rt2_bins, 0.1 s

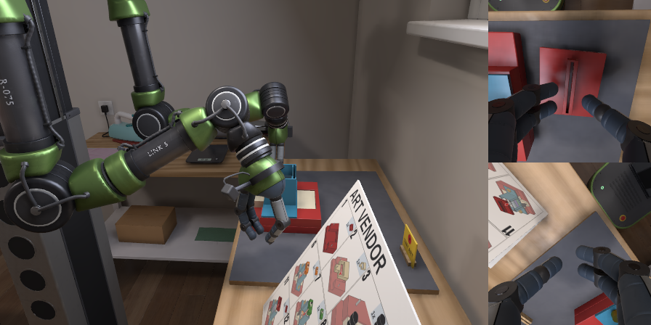R 431 -159 126, -1 0 -100, -82 57 1, 16, tips 0 -17 145, 12 15 147, -12 16 147. L 448 274 67, 0 0 -100, 10 99 0, 27, tips 0 23 145, 12 -21 147, -12 -21 146. Base. Camera 481 -717 506, -13 91 -39, 99 12 -5

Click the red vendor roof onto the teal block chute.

0 128 128 128 128 128 128 223 128 128 128 128 128 128 128 128 128 128 128 122 128 128 128 201 128 128 128 128 128 128 128 128 128 128 128 128
